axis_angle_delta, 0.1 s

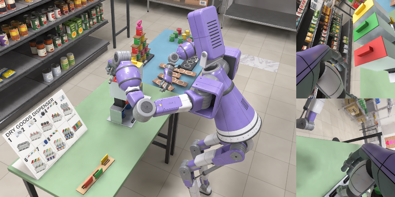R 430 -126 106, 45 32 -83, -59 81 0, 32, tips 15 23 124, 24 70 125, 6 70 125, -10 40 66. L 589 242 367, 34 25 -91, -58 82 0, 68, tips 15 -5 125, 24 -88 125, 7 -88 125, -10 -40 66. Base. Camera -162 1280 1248, 34 -70 -63, -89 -46 3

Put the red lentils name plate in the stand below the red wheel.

right position: 0.0 0.1 0.0; rotation: -1.00 -0.01 -0.01 0.1; gripper: 3.3; thumb: 0.0 0.0 0.0; index: 0.0 0.0 0.0; middle: 0.0 0.0 -0.1; ring: 0.0 0.0 -0.1
left position: 0.0 0.1 0.0; rotation: -1.00 0.08 0.05 0.5; gripper: 6.9; thumb: 0.0 0.0 0.0; index: 0.0 0.0 0.0; middle: 0.0 0.0 0.0; ring: 0.0 0.0 -0.1
base: 0.0 0.9 0.0
